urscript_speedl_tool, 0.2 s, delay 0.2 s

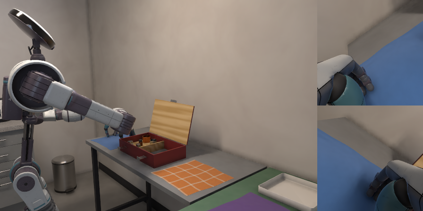R -255 632 1945, 0 100 0, 79 0 61, 38, tips 22 29 153, 30 87 155, 6 87 155. L -409 632 2153, 0 100 1, -80 0 -61, 38, tips 22 -29 153, 30 -87 155, 5 -87 154. Base. Camera 1493, 0 18 98, 100 3 0

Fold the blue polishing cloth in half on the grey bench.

speedl(in_tool([0.000, 0.000, 0.000, 0.00, 0.00, 0.00]), a=5) # right
rq_move(213) # right
set_thumb([0.000, 0.034, 0.000]) # right
set_index([0.000, -0.028, 0.001]) # right
set_middle([0.000, -0.023, -0.001]) # right
speedl(in_tool([0.000, 0.000, 0.000, 0.00, 0.00, 0.00]), a=5) # left
rq_move(212) # left
set_thumb([0.000, -0.016, 0.000]) # left
set_index([0.000, 0.036, 0.000]) # left
set_middle([0.000, 0.034, 0.000]) # left
set_base([0.000, 0.000, 0.00])
